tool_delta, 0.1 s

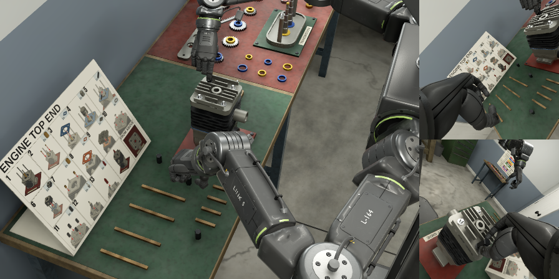R 4 911 1096, -2 100 -3, -14 -4 -99, 9, tips 13 23 105, 13 53 106, 6 38 58, -8 35 52, -18 34 47. L -34 883 708, 0 100 0, 79 0 -61, 11, tips 14 -23 91, 14 -56 92, 5 -36 62, -8 -34 55, -18 -33 50. Base. Camera 1954, 0 73 68, 100 -1 0

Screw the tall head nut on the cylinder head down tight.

R500500500500500500497t490503500i509497500m500500499r500500499l500500500 L500500500500500500499t500500500i500500500m500500499r500500500l500500500 B500500500
